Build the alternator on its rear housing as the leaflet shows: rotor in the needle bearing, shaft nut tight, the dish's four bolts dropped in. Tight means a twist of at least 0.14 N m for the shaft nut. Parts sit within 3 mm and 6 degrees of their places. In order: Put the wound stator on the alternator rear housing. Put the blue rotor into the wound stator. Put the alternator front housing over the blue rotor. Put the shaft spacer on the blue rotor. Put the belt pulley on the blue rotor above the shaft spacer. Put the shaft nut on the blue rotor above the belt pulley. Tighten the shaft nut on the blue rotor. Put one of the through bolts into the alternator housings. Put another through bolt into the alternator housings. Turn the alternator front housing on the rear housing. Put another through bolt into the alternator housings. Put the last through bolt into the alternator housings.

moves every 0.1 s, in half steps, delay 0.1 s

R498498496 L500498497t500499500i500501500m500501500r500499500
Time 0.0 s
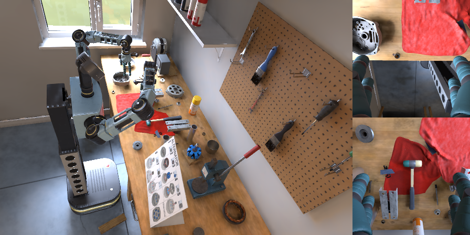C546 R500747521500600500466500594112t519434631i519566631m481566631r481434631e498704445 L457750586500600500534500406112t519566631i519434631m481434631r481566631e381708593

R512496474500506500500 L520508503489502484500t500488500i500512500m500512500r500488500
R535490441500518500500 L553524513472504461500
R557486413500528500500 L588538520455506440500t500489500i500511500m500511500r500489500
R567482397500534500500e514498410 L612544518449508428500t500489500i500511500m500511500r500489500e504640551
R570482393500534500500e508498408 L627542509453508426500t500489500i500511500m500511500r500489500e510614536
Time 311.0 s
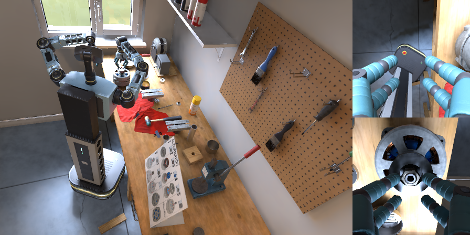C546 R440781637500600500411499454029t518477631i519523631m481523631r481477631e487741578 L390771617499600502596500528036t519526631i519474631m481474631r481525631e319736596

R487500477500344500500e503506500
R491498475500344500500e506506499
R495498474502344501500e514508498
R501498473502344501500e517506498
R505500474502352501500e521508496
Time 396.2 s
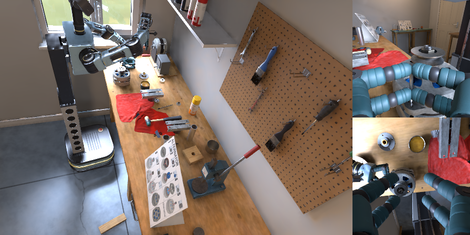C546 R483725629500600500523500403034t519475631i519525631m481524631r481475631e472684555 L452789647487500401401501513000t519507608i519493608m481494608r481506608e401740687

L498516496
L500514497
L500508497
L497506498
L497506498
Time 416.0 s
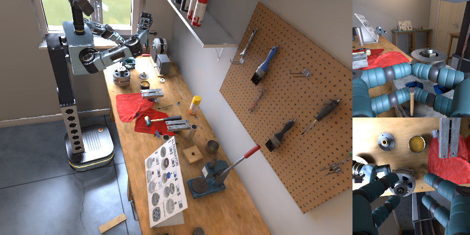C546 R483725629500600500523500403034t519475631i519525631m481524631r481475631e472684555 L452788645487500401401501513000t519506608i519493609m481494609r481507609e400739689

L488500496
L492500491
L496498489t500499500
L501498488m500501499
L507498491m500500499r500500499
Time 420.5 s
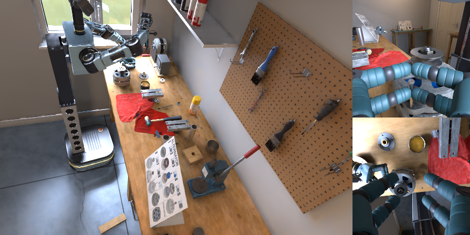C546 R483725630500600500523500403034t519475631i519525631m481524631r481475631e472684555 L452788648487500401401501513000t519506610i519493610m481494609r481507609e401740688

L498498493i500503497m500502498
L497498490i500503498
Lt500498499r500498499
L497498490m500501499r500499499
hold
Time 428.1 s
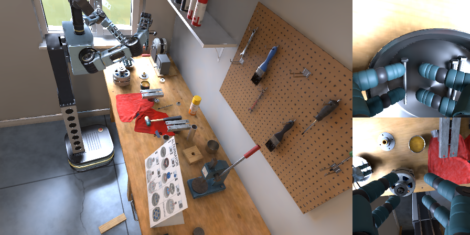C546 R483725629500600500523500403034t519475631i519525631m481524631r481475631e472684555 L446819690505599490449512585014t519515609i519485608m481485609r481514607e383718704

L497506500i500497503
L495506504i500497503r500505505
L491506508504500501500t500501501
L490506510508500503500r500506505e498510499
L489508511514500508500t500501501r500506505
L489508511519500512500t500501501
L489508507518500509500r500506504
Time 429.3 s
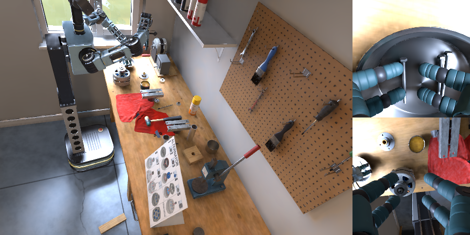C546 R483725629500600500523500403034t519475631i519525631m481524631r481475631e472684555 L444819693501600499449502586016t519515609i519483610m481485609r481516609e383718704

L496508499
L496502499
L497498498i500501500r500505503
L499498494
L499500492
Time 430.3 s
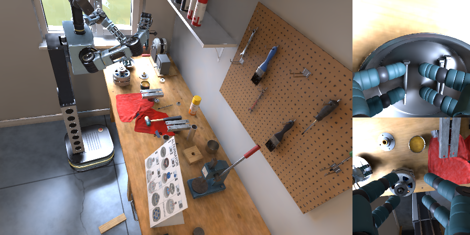C546 R483725630500600500523500403034t519475631i519525631m481524631r481475631e472683554 L443819692500600499449501586013t519515609i519486609m481484609r481518611e383717704

L494512495r500499500
Li500497501
L496510495m500500501r500500501
Li500498502
Lr500500502
hold
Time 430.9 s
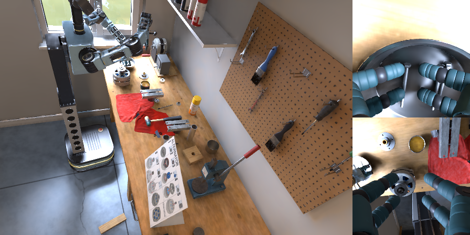C546 R483725630500600500523500403034t519475631i519525631m481524631r481475631e472683555 L443819692501600499449501586015t519515609i519485608m481484608r481516608e383718704

Lt500497500i500502502r500498502
L496508495t500495500i500504501m500499501r500496501
Li500504501
Lt500495500i500505500r500496501
L497506498t500495500i500505500r500497502
Lt500495500i500505500r500497502
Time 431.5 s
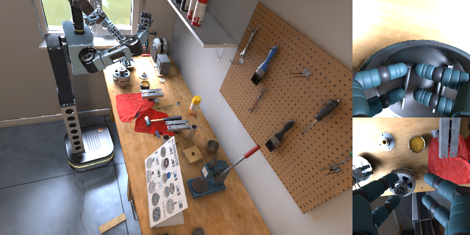C546 R483725629500600500523500403034t519475631i519525631m481524631r481475631e472684555 L443819691500600499449501586006t519510609i519488609m481484609r481510607e383718704

Lt500501500i500500501r500497502
Lt500501500i500499500r500497502
Lt500497498i500504497m500504498r500498499
Lr500500499
hold
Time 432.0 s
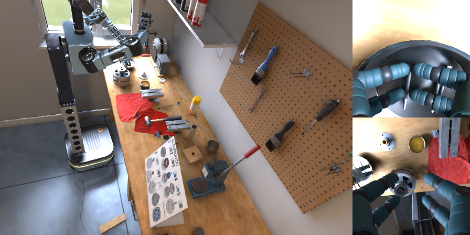C546 R483725629500600500523500403034t519475631i519525631m481524631r481475631e472684555 L443819691500600499449501586002t519508609i519490608m481484609r481505608e383718704

hold
Li500504499
Lm500500501
hold
hold
hold
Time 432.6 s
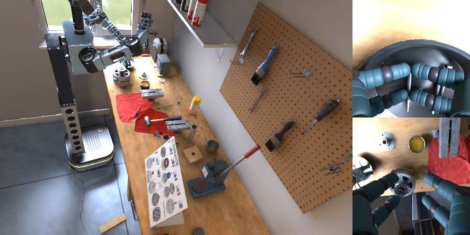C546 R483725629500600500523500403034t519475631i519525631m481524631r481475631e472683555 L442820691500600499449501586000t519507608i519491608m481488607r481505606e383718704

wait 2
L497502498
L497500498
hold
L498498499
L498492499m500501499r500499500
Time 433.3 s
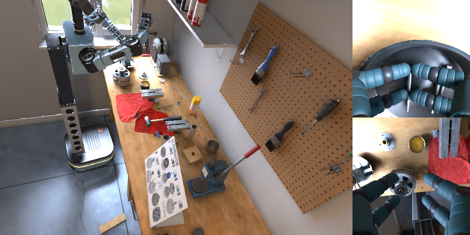C546 R483725630500600500523500403034t519475631i519525631m481524631r481475631e472684555 L442819691500600499449501586000t519507608i519491608m481487608r481505607e383718704

L500486497
L498482496
L498478496t500496498i500505497m500502499r500498499
L498468496
L500458497t500495497i500506496m500503499r500497499
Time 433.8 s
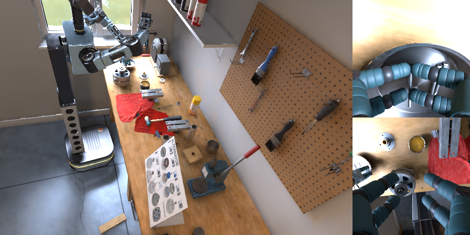C546 R483725630500600500523500403034t519475631i519525631m481524631r481475631e472683554 L442817691500600500449500586000t519506609i519491609m481489607r481504606e382717705

L500462497i500507495m500503498r500497498
Lt500494496i500508495m500504498r500497498
Li500509494r500497498
Lm500504498
Lr500497498
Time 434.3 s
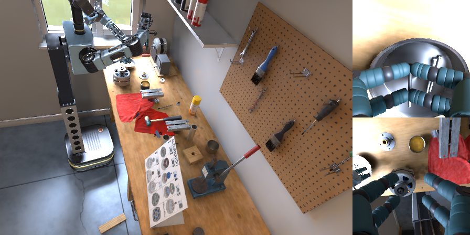C546 R483725630500600500523500403034t519475631i519525631m481524631r481475631e472683554 L442811691500600500449500586000t519506609i519491609m481490606r481503606e380714706

hold
L498486496
L498458496497500500500
L497434490491498505500
L495426481480494510500t500494495i500510493m500504497r500496497
L491432473469490514500t500492494i500512491m500506496r500494496e495482504
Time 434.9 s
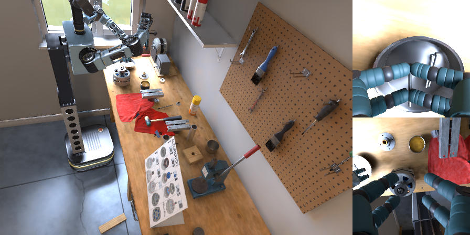C546 R483725630500600500523500403034t519475631i519525631m481524631r481475631e472683554 L442806691499600498449501586000t519506609i519491609m481491606r481503606e378712706

L490444467461488518500t500491493i500513489m500508494r500493494
L490452464458486518500t500491492i500514488r500492493
L489460461458486518500i500515488m500509493
L488464463457486517500t500490492i500515487r500492493
L488468463457484517500r500491493
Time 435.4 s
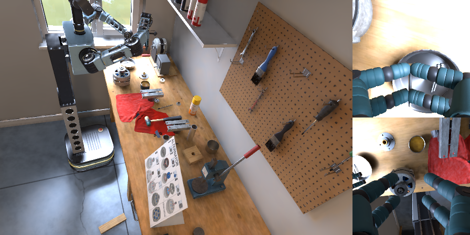C546 R483725630500600500523500403034t519475631i519525631m481524631r481475631e472684555 L440795685490596474441515579000t519506609i519492609m481491606r481502605e376710707

L488470463457482517500t500490491i500516486m500510492r500491492
L488470463459482517500t500489491
L488472463459482517500
L488474463459480514500t500489490i500517485m500511491r500490491
L487478462459478514500
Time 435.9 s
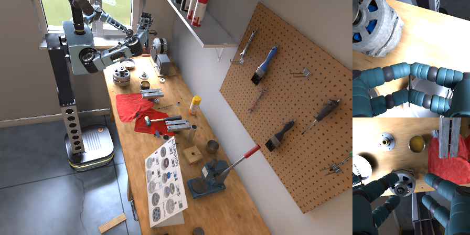C546 R483725630500600500523500403034t519475631i519525631m481524631r481475631e472684554 L438788677484582445430529565000t519506609i519492609m481491606r481502605e376713707

L487478462461478515500
L487480462462476513500
L487482462462476513500
L485484463462474513500
L484486462463474515500
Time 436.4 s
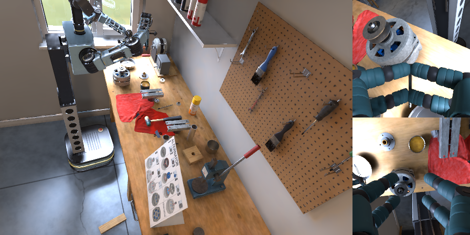C546 R483725630500600500523500403034t519475631i519525631m481524631r481475631e472684554 L436784669488562423417537543000t519506609i519492609m481491606r481502605e373716707

L485486461463472515500
L485488461465472513500
L485490461465470513500
L484492462466470514500
L485494461468468516500
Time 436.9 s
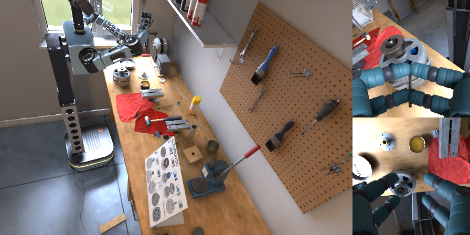C546 R483725630500600500523500403034t519475631i519525631m481524631r481475631e472684554 L433781661499540408408536516000t519506609i519492609m481491606r481502605e367719707

L483494459469468514500
L483496459469466514500
L483498459471466515500
L483500459471466515500
L483502459472466516500
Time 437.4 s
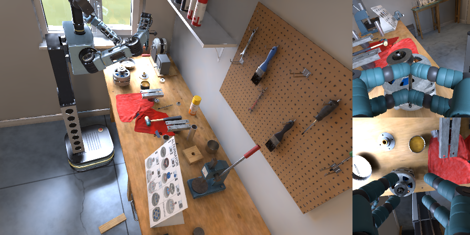C546 R483725630500600500523500403034t519475631i519525631m481524631r481475631e472684555 L431780653518519404404526487000t519506609i519492609m481491606r481502605e359722707

L483504459473464515500
L483506459475464516500t500490491i500516486m500510492r500491492
L483510457477464517500t500489490i500517484m500511491r500490491
L483514457477464517500
L485514461479468517500t500490492i500515487m500508493r500492493
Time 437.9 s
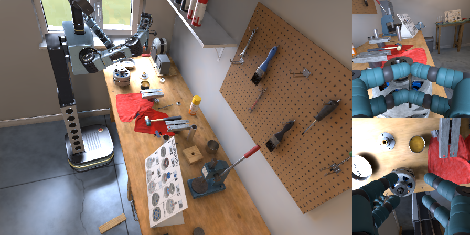C546 R483725630500600500523500403034t519475631i519525631m481524631r481475631e472684555 L428780646541505409409511460000t519506609i519492609m481491606r481502605e352723706

L490510474486478512500r500492494
Lt500493494i500512490m500505496r500495496
Lt500495496i500509493m500502498r500498499
hold
Lt500494496m500503498
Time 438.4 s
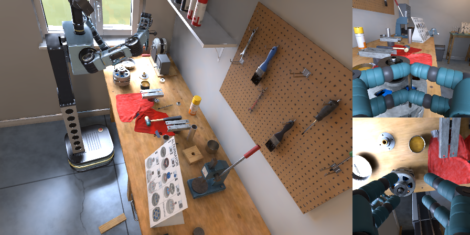C546 R483725630500600500523500403034t519475631i519525631m481524631r481475631e472684555 L427782641554500416416499446000t519506609i519492609m481491606r481502605e350725705

hold
L501502493508500503500
L503510490517500508500
L507514488521500512500
L508518486525500514500
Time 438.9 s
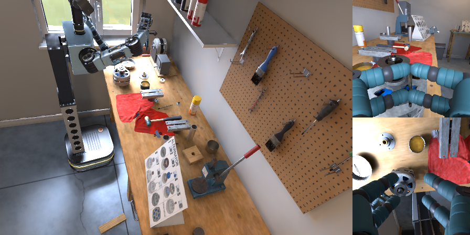C546 R483725630500600500523500403034t519475631i519525631m481524631r481475631e472684555 L427783640554504416416500446000t519506609i519492609m481490606r481502606e349724705

L506516489520500510500
L503516492t500494495m500504497r500497497
Lt500494496m500504498r500497498
hold
L498502496502500501500
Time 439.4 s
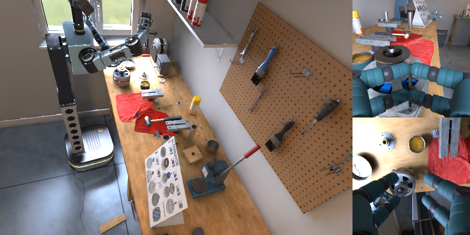C546 R483725630500600500523500403034t519475631i519525631m481524631r481475631e472684555 L428787639553517417416501446000t519506609i519492609m481490606r481502606e349723705

L498500496
hold
hold
L498502499
L500504500
L500506500
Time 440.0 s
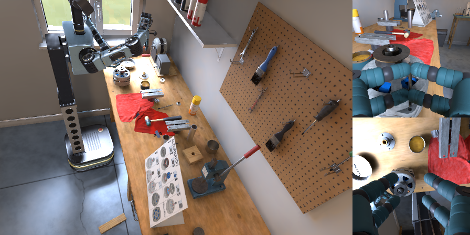C546 R483725630500600500523500403034t519475631i519525631m481524631r481475631e472684555 L428787639553518417416500446000t519506609i519492609m481490607r481502606e349723705

L498506499
hold
L498504496
hold
hold
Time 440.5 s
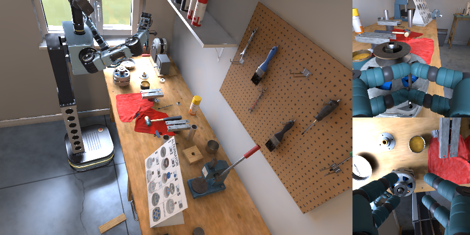C546 R483725630500600500523500403034t519475631i519525631m481524631r481475631e472684555 L428788639553517417416500446000t519506609i519492609m481490607r481502606e349724705

Lt500493494i500511492m500505496r500495496
Lt500492493i500512490m500507495r500494495
Lt500491492i500514488m500509493r500492493
Lt500490491i500515487m500510492r500491492
L498500499t500488489i500517484m500512490r500489490
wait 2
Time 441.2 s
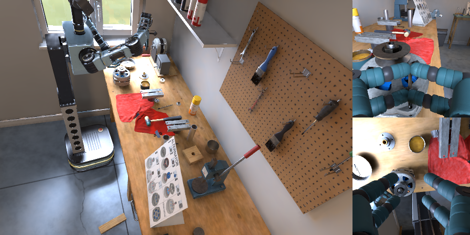C546 R483725630500600500523500403034t519475631i519525631m481524631r481475631e472684555 L428788639553518417416500446000t519506609i519492609m481491606r481501605e350724705

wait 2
L501500496
hold
L502500494
Lt500491492i500514488m500508494r500493494
L501500493
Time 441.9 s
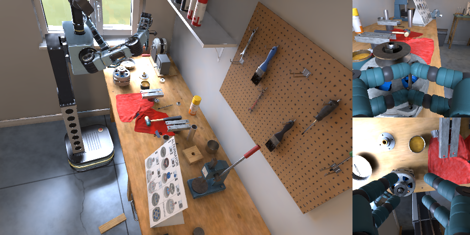C546 R483725630500600500523500403034t519475631i519525631m481524631r481475631e472684555 L428788639553518417416500446000t519506609i519492609m481491606r481501605e350724705

L499500494497500498500t500492493i500513489m500507495r500494495
L497500498489500494500t500490492i500515487m500509493r500493494
L495500504485500491500t500489491i500516486m500510492r500491493
L495502506481500488500t500488489i500517484m500512490r500490491
L494502508481500488500
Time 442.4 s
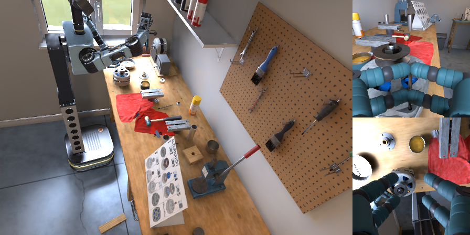C546 R483725629500600500523500403034t519475631i519525631m481524631r481475631e472684555 L428788639553511416416500447000t519506609i519492609m481491606r481501605e351725705

L494504508483500489500
L492504507489498491500
L495508504494498495500e513508500
hold
hold
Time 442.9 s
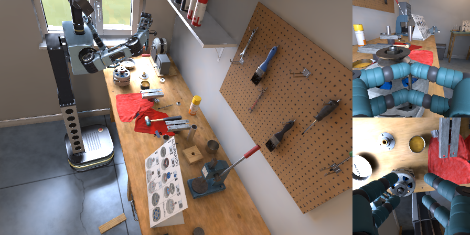C546 R483725629500600500523500403034t519475631i519525631m481524631r481475631e472684555 L427788641554500416416501446000t519506609i519492609m481491606r481501605e353728705

hold
hold
hold
hold
L500504497502500501500
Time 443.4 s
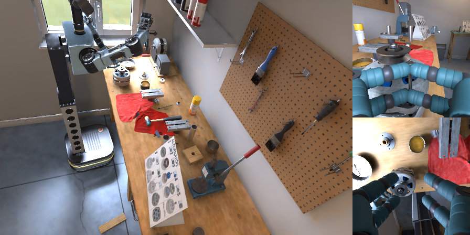C546 R483725630500600500523500403034t519475631i519525631m481524631r481475631e472684555 L427789641554500416416500446000t519505609i519492609m481491606r481501605e354729705

L501510498504500505500
L501514498505500506500
L501516498505500506500
L500514497
L500512497
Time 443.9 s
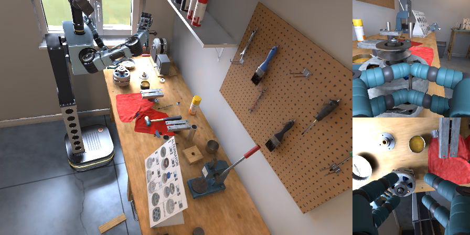C546 R483725630500600500523500403034t519475631i519525631m481524631r481475631e472684555 L427792641554504416416499446000t519505609i519492609m481491606r481501605e354729705

L500510497
L500508497
L498508499
L498506499
hold
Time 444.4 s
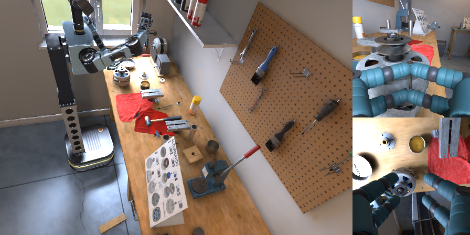C546 R483725630500600500523500403034t519475631i519525631m481524631r481475631e472684555 L427794641554504416416498446000t519505609i519492609m481491606r481501605e355730704

L500502497
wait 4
Lt500492493i500514488m500509493r500492493
Lt500497498i500505497m500503498r500497498
Lt500501500i500499500m500499500r500501500
Lt500503500i500496500m500497500r500503500
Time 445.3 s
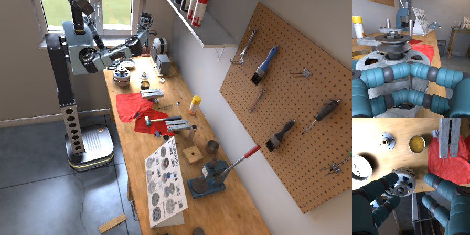C546 R483725630500600500523500403034t519475631i519525631m481524631r481475631e472684555 L427794641554504416416498446000t519506609i519492609m481491606r481502605e355730704

Lt500505500i500494500m500495500r500505500
Lt500510500i500491500m500494501r500511502
Li500494500m500497502r500511503
Li500497500m500498502
Lt500502500r500505502
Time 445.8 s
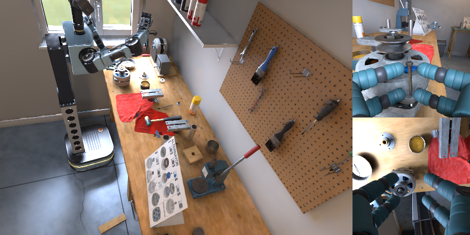C546 R483725630500600500523500403034t519475631i519525631m481524631r481475631e472684555 L427794641554504416416499446015t519515609i519484609m481485608r481512608e355730704

hold
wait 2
L495496494
L492494494
L491494493
L492496494
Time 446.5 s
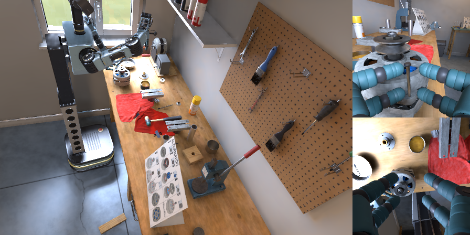C546 R483725630500600500523500403034t519475631i519525631m481524631r481475631e472684555 L427794641554504416416499446016t519516609i519484609m481484609r481515609e355730704

L492498494
L494498495
L494498495
L494500495
L495500496
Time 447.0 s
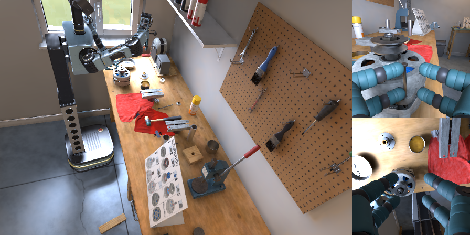C546 R483725630500600500523500403034t519475631i519525631m481524631r481475631e472684555 L426793640554504416416499446016t519516609i519484609m481484609r481515609e354730704

hold
L502498501
L504498501
L504498501
hold
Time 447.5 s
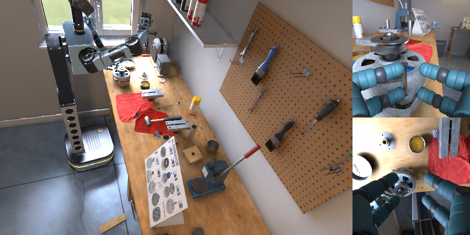C546 R483725630500600500523500403034t519475631i519525631m481524631r481475631e472684555 L426794640554504416416498446016t519516609i519484609m481484609r481515609e354730704

hold
L500500497
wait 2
L503488500498500499500
L507478501498500496500
L511470496496500495500
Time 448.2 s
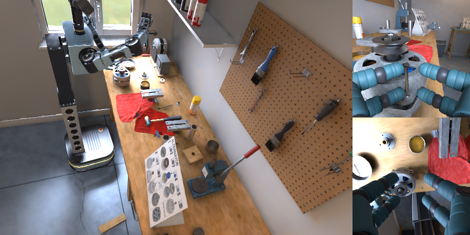C546 R483725630500600500523500403034t519475631i519525631m481524631r481475631e472684555 L426793641554504416416498446016t519516609i519484609m481484609r481515609e354730704

L513470487496500492500
L514476478
L516482472m500499501
L513488477
hold
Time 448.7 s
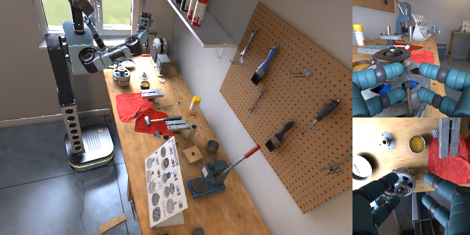C546 R483725630500600500523500403034t519475631i519525631m481524631r481475631e472684555 L429788638554500416416501446016t519516609i519484609m481485609r481515609e354729705

L502496494
hold
hold
Lt500495500i500505500m500505500r500495500
hold
Lt500495500i500505500m500505500r500495500
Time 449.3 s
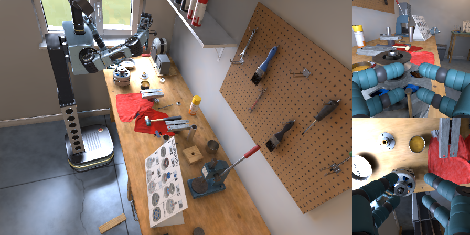C546 R483725630500600500523500403034t519475631i519525631m481524631r481475631e472684555 L430787637554500416416501446012t519514609i519486609m481486609r481514609e355729705

Lt500495500i500505500m500505500r500495500
Lt500495500i500505500m500505500r500495500
Lt500495500i500505500m500505500r500495500
Lt500495500i500505500m500505500r500495500
Lt500498499i500502499m500502499r500498499
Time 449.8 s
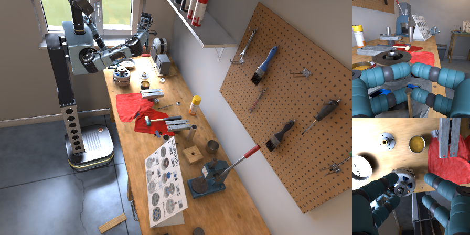C546 R483725630500600500523500403034t519475631i519525631m481524631r481475631e472684555 L430787637554500416416501446000t519507609i519493609m481493609r481507609e355729705

Lt500498498i500504497m500504497r500496497
Li500503498m500503498r500497498
Lt500498499
hold
Lm500503498r500497498
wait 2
Lt500499499
L497500498
Li500502498m500502498r500498498
L496500499
hold
L497498500
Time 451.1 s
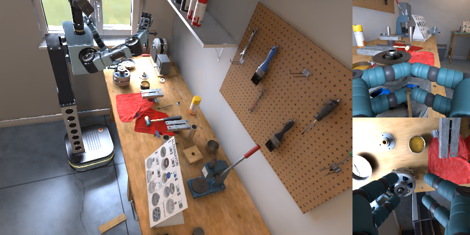C546 R483725630500600500523500403034t519475631i519525631m481524631r481475631e472684555 L430788637554500416416501446000t519506609i519493609m481494609r481506609e355729705

Lt500499499
hold
L498498499
L497500500
hold
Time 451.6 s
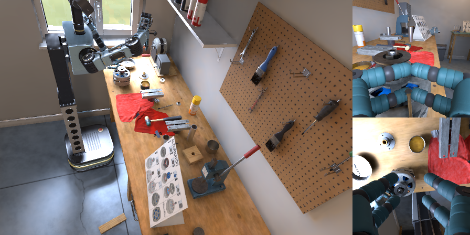C546 R483725630500600500523500403034t519475631i519525631m481524631r481475631e472684555 L429787638554500416416501446000t519506609i519493609m481494609r481506609e354729705

Lm500501499r500499499
hold
hold
L500498497t500501499i500500499m500500499r500500499
L501498496t500505500i500496500m500495500r500505500
Lt500510500i500491500m500490500r500510500
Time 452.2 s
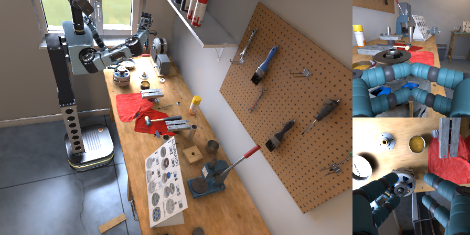C546 R483725630500600500523500403034t519475631i519525631m481524631r481475631e472684555 L429788638554500416416501446000t519506609i519493609m481493608r481506609e354729705

L499498494t500510501i500490501m500489501r500511501
Lm500492501
Lt500503500i500496500m500497500r500504500
Li500499500r500501500
Lt500499500
